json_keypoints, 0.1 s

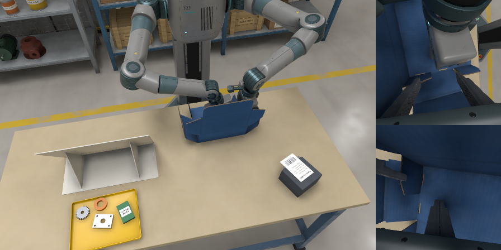R 545 62 17, 0 38 -93, 2 -93 -38, 0. L 557 119 98, -24 0 -97, -97 -2 24, 88. Base. Camera 1367 -258 1068, -62 9 -78, 18 98 -4
{"right": {"points": [545.6, 16.9, 127.8, 545.3, 71.5, 20.5, 545.6, 53.0, 12.9]}, "left": {"points": [585.3, 119.6, 215.1, 504.7, 118.3, 111.2, 609.3, 120.0, 85.8]}, "base": [0.0, 0.0, 0.000]}

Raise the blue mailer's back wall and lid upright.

{"right": {"points": [546.8, 17.6, 121.3, 545.9, 74.1, 14.6, 546.3, 50.9, 5.3]}, "left": {"points": [590.2, 121.7, 200.1, 516.4, 120.6, 96.2, 598.8, 121.2, 73.0]}, "base": [0.2, 0.0, 0.000]}
